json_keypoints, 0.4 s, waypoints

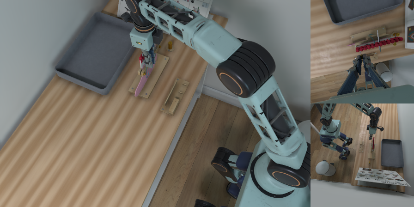R 554 -166 983, -5 0 -100, 2 -100 0, 8. Base. Camera 262 346 1825, 22 -39 -89, -90 -44 -3
{"arm": {"points": [560.0, -165.6, 1102.8, 553.6, -152.1, 982.9, 554.0, -179.8, 983.0]}, "base": [0.0, 0.0, 0.000]}

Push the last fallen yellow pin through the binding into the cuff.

{"arm": {"points": [566.0, -166.3, 1102.8, 560.0, -155.9, 983.0, 560.3, -175.9, 982.9]}, "base": [-0.2, 0.0, 0.000]}
